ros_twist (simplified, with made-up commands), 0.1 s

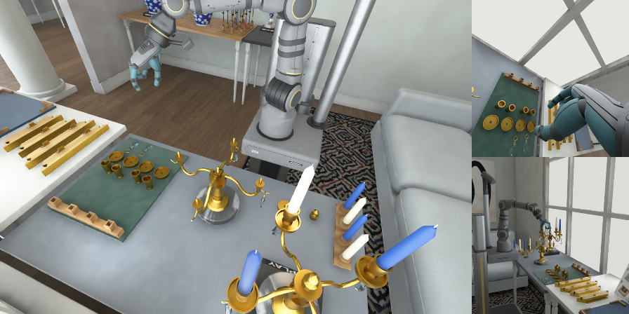R 320 -352 352, -7 -10 -99, 84 -53 0, 25, tips 12 13 104, 13 66 105, 6 37 62. Base. Camera 791 60 656, -69 -20 -70, -34 94 7

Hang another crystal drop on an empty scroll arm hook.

twist: {linear: {x: -0.048, y: -0.157, z: -0.158}, angular: {x: 0.00, y: -0.07, z: -0.57}}
gripper: {position: 0.025}
thumb: {thumb_x: 0.000, thumb_y: 0.000, thumb_z: 0.000}
index: {index_x: 0.000, index_y: 0.000, index_z: 0.000}
middle: {middle_x: 0.000, middle_y: 0.000, middle_z: 0.000}
cmd_vel: {linear: {x: 0.000, y: 0.000}, angular: {z: 0.00}}
